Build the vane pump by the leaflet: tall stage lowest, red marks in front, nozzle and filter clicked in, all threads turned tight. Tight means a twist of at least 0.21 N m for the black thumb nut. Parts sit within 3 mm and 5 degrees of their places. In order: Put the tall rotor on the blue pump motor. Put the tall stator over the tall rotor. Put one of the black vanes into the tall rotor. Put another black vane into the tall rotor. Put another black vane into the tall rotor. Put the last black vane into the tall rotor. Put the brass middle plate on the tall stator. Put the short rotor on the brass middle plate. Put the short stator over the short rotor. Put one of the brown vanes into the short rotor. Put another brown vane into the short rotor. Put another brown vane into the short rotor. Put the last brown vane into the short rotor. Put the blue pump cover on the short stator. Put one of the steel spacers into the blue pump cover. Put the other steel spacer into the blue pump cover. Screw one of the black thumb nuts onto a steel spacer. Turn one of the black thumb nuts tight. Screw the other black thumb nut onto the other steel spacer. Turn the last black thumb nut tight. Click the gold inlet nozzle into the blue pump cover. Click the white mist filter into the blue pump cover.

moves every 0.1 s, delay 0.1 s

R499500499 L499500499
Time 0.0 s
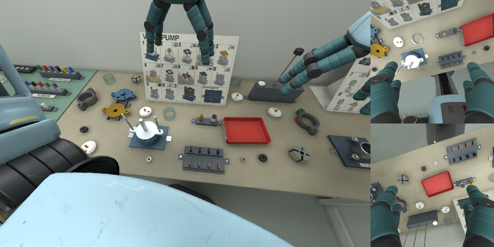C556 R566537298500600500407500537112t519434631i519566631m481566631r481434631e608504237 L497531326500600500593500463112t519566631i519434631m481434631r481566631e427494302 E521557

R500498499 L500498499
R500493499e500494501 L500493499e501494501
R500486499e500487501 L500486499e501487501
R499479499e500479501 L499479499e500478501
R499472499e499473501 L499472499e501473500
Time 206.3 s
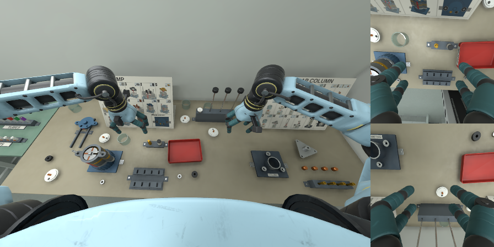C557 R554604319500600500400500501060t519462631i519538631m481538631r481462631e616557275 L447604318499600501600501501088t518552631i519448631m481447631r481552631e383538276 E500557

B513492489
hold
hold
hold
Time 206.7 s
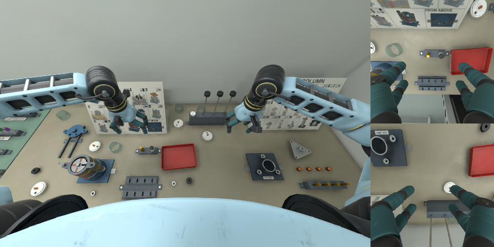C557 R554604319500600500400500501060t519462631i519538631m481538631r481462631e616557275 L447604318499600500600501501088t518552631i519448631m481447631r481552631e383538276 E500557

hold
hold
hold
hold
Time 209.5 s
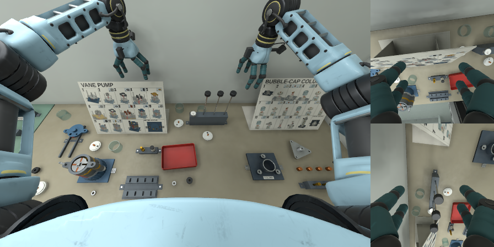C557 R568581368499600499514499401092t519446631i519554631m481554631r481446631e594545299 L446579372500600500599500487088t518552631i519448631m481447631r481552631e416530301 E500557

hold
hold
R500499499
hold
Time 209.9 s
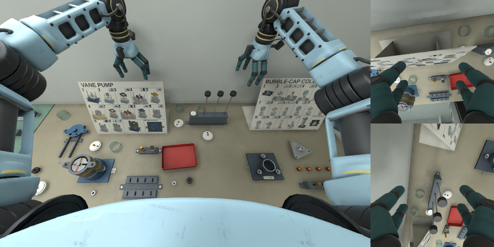C557 R569581372500600499522499402092t519446631i519554631m481554631r481446631e591544300 L446579372500600500599500487088t518552631i519448631m481447631r481552631e415530301 E500557

R499499498501501500500 L500501497
R497500491501505500500 L500504491
R495501481500511500500 L500507483500499500500
R492503469500521500500 L500513469500498500500
R489505459500530500500 L500518457500497499500
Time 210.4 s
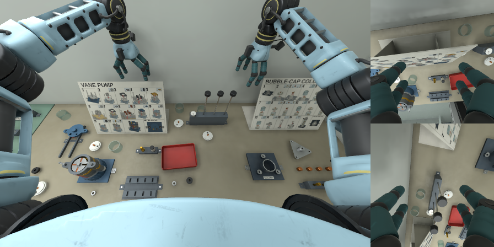C557 R568581370500600500518500402092t519446631i519554631m481554631r481446631e593545299 L446580370500600500599500487088t518552631i519448631m481447631r481552631e414531300 E500557

R488509453500538500500 L500523446500496499500
R487512451499542501500 L500526440500496499500e459505473
R488515453499544501500 L501528437500496500500
R489518456499545501500 L501529436499495500500
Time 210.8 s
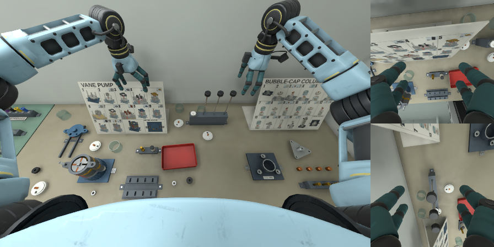C557 R565583358500600501484501401092t519446631i519554631m481554631r481446631e602548293 L446587357500600501600500491088t518552631i519448631m481447631r481552631e401532294 E500557

R489520459499545501500 L501530435499495500500
R490521460499546500500 L501530435499495499500
R489521461499546500500e515508483 L501529437499495499500
R489522460499546500500e514507483 L501526441
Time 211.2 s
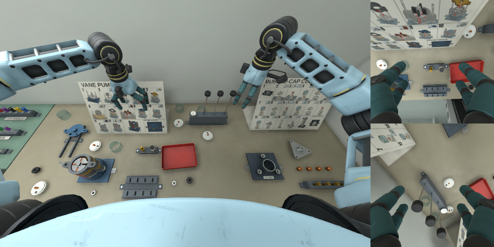C556 R561589346500600501442501419092t519446631i519554631m481554631r481446631e608552287 L446596339500600501600501496088t518552631i519448631m481447631r481552631e391534285 E500557

R489523459499545501500e513507483 L501522450499497500500
R489524458499545501500e514506482 L501517461499498500500
R489525457499544501500e513508482 L501511475
R489525457499542501500
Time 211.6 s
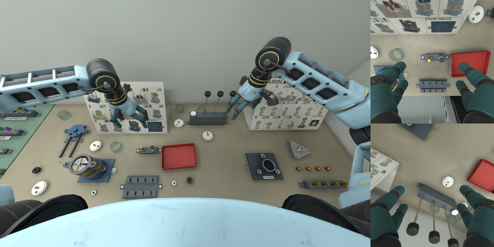C556 R558596334500600501411501455092t519446631i519554631m481554631r481446631e613555282 L447603323500600501600500499088t518552631i519448631m481447631r481552631e385538279 E500557

R490523461499535501500
R492518467499527501500
R494512478499517500500
hold
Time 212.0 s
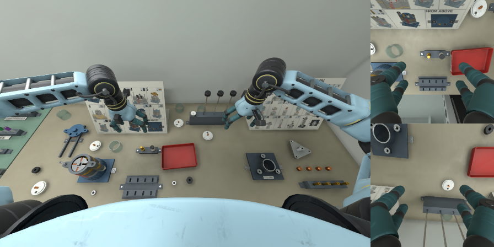C556 R555603323500600501400500493092t519446631i519554631m481554631r481446631e616556277 L447604320500600500600500500088t518552631i519448631m481447631r481552631e384538277 E500557

hold
hold
hold
hold
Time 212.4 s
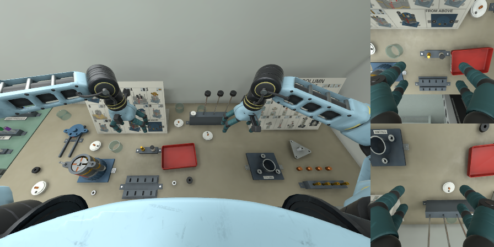C556 R554604320500600500400500500092t519446631i519554631m481554631r481446631e616557276 L447604320500600500600500500088t518552631i519448631m481447631r481552631e384538277 E500557

hold
B496500500
B489500500
B480500500
B471500500
B463500500
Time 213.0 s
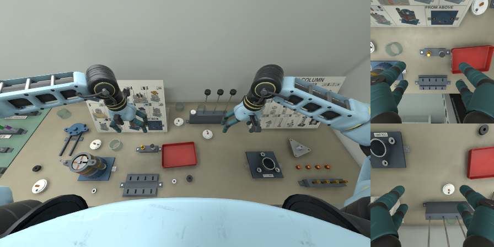C557 R554605319500600499400500500092t519446631i519554631m481554631r481446631e616557274 L447605319500600500600500500088t518552631i519448631m481447631r481552631e384538275 E500557

B456500501
B449500501
B443500500
B438499500
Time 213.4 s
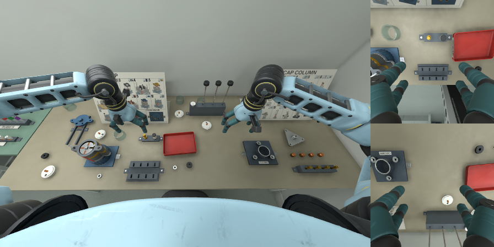C557 R554604319500600500400500500092t519446631i519554631m481554631r481446631e616557275 L447604319500600500600500500088t518552631i519448631m481447631r481552631e384538276 E500557

B434499500
R501499498 B430500501
B427500500
B425500501
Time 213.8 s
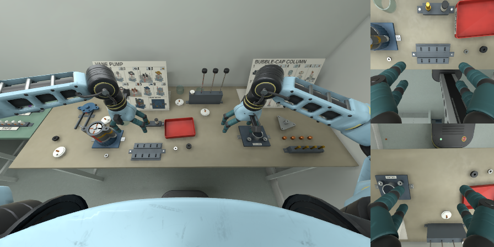C557 R554604319500600500400500500092t519446631i519554631m481554631r481446631e616557276 L446604319500600500600500500088t518552631i519448631m481447631r481552631e383538277 E500557

B424500501
B424500501
B425499500
B428499500
